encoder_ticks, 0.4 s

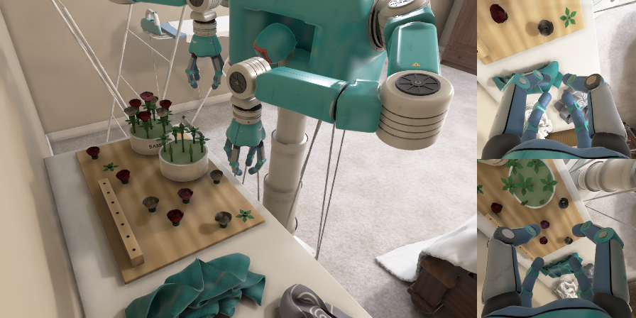R joints 83 44 -68 135 93 -92 18, 273 -113 373, 0 -1 -100, 0 100 -1, 60, tips 0 -37 123, 36 0 123, 0 36 123, -36 0 123. L joints 69 45 -73 116 -103 87 -82, 371 143 271, 0 0 -100, -97 -24 0, 26, tips 0 20 123, 20 0 123, 0 -20 123, -20 0 123. Torso joints 634. Base. Camera 814 562 723, -58 -57 -58, -72 69 4
2990,2551,1272,3588,3109,1006,2248,60,0,-37,123,36,0,123,0,36,123,-36,0,123,2831,2563,1216,3373,881,3034,1118,26,0,20,123,20,0,123,0,-20,123,-20,0,123,634,0,0,2048

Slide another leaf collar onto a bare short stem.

2988,2557,1273,3596,3109,1007,2249,60,0,-37,123,37,0,123,0,37,123,-37,0,123,2833,2558,1216,3374,881,3037,1124,27,0,20,123,20,0,123,0,-20,123,-20,0,123,634,4,-3,2093
